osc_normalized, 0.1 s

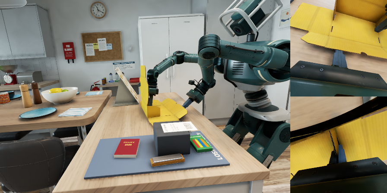R 575 -174 16, 13 2 -99, -3 -100 -2, 2. L 399 -7 32, 74 4 -67, 6 -100 0, 0. Base. Camera 663 895 328, -5 -97 -23, -100 7 -6

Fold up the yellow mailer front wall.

[0.000, 0.000, 0.000, 0.000, 0.000, 0.000, 1.00, 0.062, -0.044, 0.046, -0.049, 0.051, -0.005, 1.00, 0.000, 0.000, 0.000]
